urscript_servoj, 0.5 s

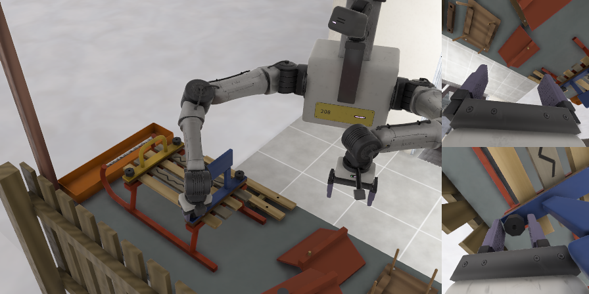R joints 100 44 -120 74 -82 85 -20, 584 -405 207, -19 -20 -96, -72 69 0, 44. L joints 110 16 -95 71 108 -96 55, 599 63 436, 0 0 -100, 0 -100 0, 94. Torso joints 344. Base. Camera 1547 32 1298, -74 -26 -62, -32 95 -2
servoj([1.7455, 0.7717, -2.0961, 1.2921, -1.4235, 1.4881, -0.3410]) # right
rq_move(135) # right
servoj([1.9147, 0.2816, -1.6653, 1.2315, 1.8820, -1.6822, 0.9525]) # left
rq_move(0) # left
set_torso([0.344])
set_base([0.000, 0.000, 0.0000])

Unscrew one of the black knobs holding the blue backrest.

servoj([1.7281, 0.7693, -2.0981, 1.1470, -1.1836, 1.5060, 0.3399]) # right
servoj([1.9173, 0.2806, -1.6642, 1.2286, 1.8836, -1.6854, 0.9513]) # left
set_torso([0.342])
set_base([0.000, 0.000, -0.0001])
